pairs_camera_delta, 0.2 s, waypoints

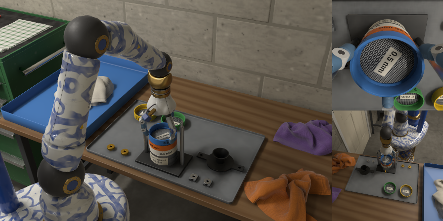R -11 68 1249, 3 81 58, -52 -48 70, 87, tips 0 -53 147, 45 26 147, -44 26 147. Base. Camera 912, -3 -81 -58

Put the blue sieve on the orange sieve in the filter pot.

position x=+0 y=+2 z=+1 rotation rx=-0.2 ry=-0.2 rz=+0.4 grip=+9 thumb thumb_x=+0 thumb_y=-5 thumb_z=+0 index index_x=+5 index_y=+3 index_z=+0 middle middle_x=-5 middle_y=+3 middle_z=+0 | base forward=+1 left=+0 turn_left=+0.0
